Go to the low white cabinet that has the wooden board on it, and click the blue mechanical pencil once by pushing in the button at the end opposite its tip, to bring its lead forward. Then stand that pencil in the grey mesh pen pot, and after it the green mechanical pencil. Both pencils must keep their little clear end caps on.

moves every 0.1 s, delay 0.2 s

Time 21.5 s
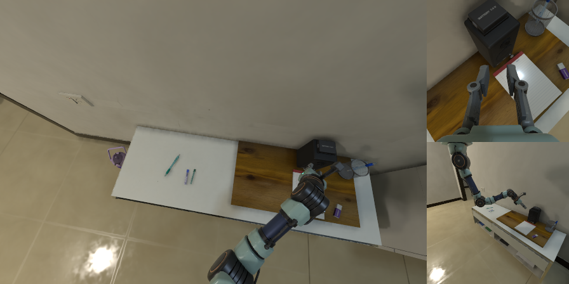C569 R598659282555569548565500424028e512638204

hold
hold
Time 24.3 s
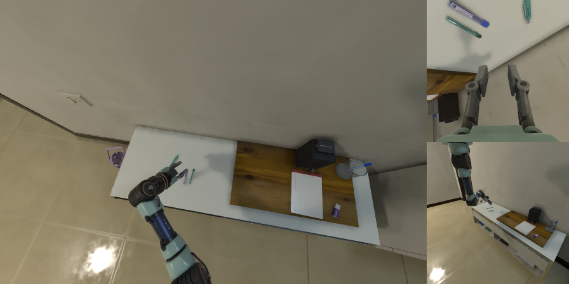C569 R456687289534577554428484568032e483641197

R460525502493484492500
R475521502496491497500
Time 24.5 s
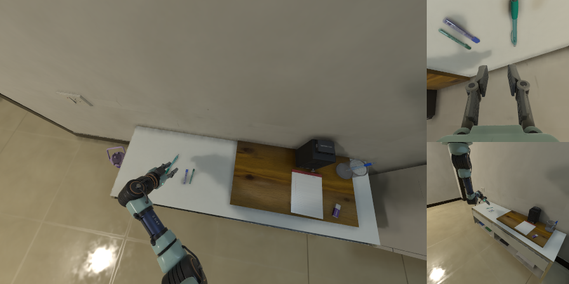C569 R445692290532578554417496556032e477639202

R488515501
R497509500
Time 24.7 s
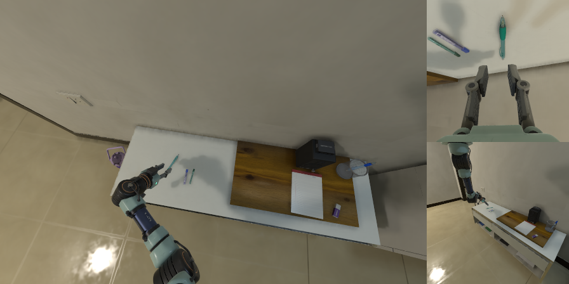C569 R439697290531578554413501550032e474638205

R499503500
hold
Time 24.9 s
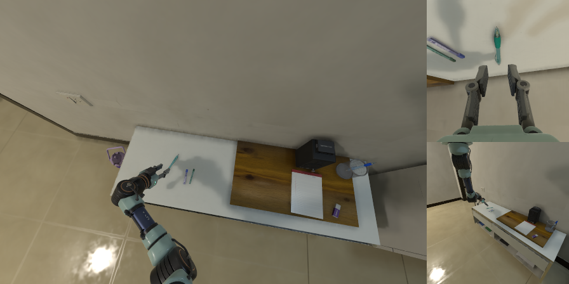C569 R438699290531579554413500549032e473638205

R500500500500500500500
R500502500500500500493
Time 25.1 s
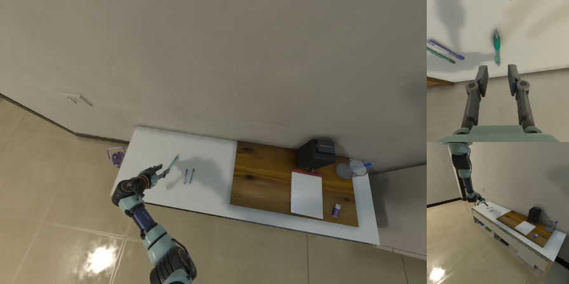C569 R438699290530579554413500549032e473638205

R498510498
R497518496
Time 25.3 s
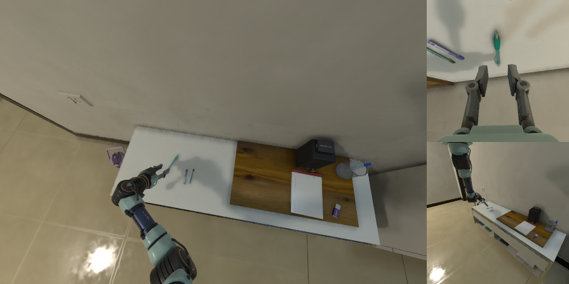C569 R438699290530579554413500549029e473638205

R498522496
R499523497
